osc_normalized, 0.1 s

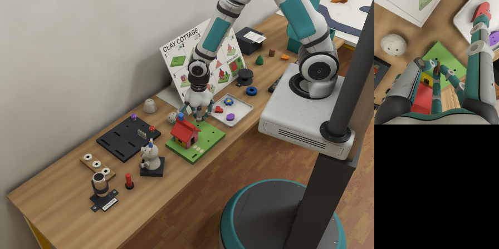R 425 111 62, -1 -1 -100, -90 43 0, 9, tips 0 -12 147, 100 -32 140, 8 11 147, -8 10 147, -89 -29 145. Base. Camera -31 1097 1083, 33 -64 -70, -89 -46 0

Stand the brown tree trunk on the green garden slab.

[0.000, 0.001, -0.009, 0.000, 0.000, 0.000, 1.00, 0.000, 0.000, 0.000, 0.000, 0.000, 0.000, 0.000, 0.000, 0.000, 0.000, 0.000, 0.000, 0.000, 0.000, 0.000, 0.000, 0.000, 0.000]
